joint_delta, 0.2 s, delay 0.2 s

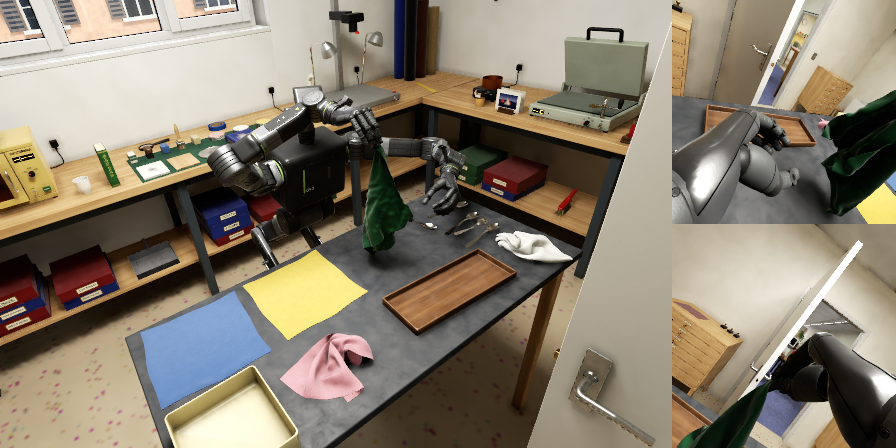R joints 140 34 -80 105 57 -75 67, 539 -65 420, 69 12 -71, 70 12 70, 0, tips 13 44 125, 22 49 125, 5 51 125, -12 48 122, -28 49 109. L joints 86 57 -64 98 114 -36 41, 577 124 162, -9 -91 -41, -99 13 -6, 33, tips 15 -23 124, 21 -71 125, 4 -71 125, -13 -71 122, -28 -74 110. Torso joints 177. Base. Camera 1319 -738 823, -70 46 -54, 59 80 -8

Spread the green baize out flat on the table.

R501500500501500499500500t506535481i497479489m500490495r500500500l500501500 L526333531308568386413501t500501500i500500500m500500500r500500500l500500500 B500500500
